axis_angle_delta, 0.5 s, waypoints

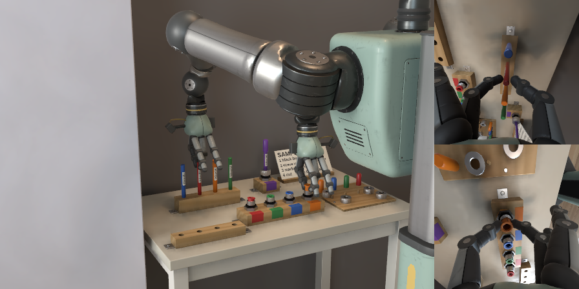R 479 -36 72, -10 2 -100, -100 -1 10, 15, tips 0 -17 144, 23 81 144, 0 15 146, -23 77 145. L 630 243 137, -5 0 -100, 100 -1 -5, 12, tips 0 16 145, 23 -103 129, 0 -14 147, -23 -102 130. Base. Camera -890 857 647, 88 -39 -27, -41 -91 -2

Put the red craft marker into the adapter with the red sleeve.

right position: 0.0 0.0 0.0; rotation: 0.09 1.00 -0.05 0.1; gripper: 4.4; thumb: 0.0 -1.5 0.0; index: 0.0 1.5 -1.0; middle: 0.0 1.4 0.0; ring: 0.0 1.7 -0.9
left position: 0.0 0.1 1.8; rotation: -0.10 0.09 0.99 0.6; gripper: 0.0; thumb: 0.0 -0.9 -0.2; index: 0.0 0.4 0.3; middle: 0.0 1.4 -0.5; ring: 0.0 0.3 0.3
base: 0.0 0.0 0.0
